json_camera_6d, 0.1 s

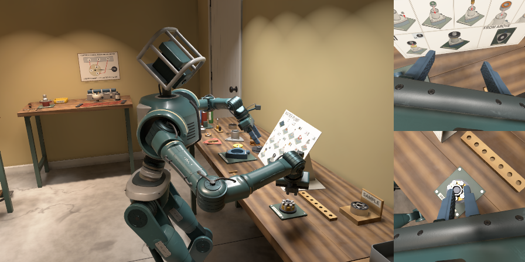R 355 227 1193, 21 60 77, 95 6 -30, 17. L 304 37 1590, 56 82 12, -25 31 -92, 86. Base. Camera 676, -3 -96 -29
{"right": {"position": [0.355, 0.227, 1.193], "rotation": [0.230, -0.798, 0.557, 0.951, 0.062, -0.304], "gripper": 0.017}, "left": {"position": [0.304, 0.037, 1.590], "rotation": [0.788, -0.487, -0.378, -0.251, 0.307, -0.918], "gripper": 0.086}, "base": [0.000, 0.000, 0.000]}

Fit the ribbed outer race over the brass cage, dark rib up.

{"right": {"position": [0.347, 0.192, 1.176], "rotation": [0.294, -0.793, 0.534, 0.922, 0.087, -0.378], "gripper": 0.017}, "left": {"position": [0.305, 0.024, 1.629], "rotation": [0.808, -0.529, -0.262, -0.096, 0.319, -0.943], "gripper": 0.086}, "base": [0.000, 0.000, 0.000]}
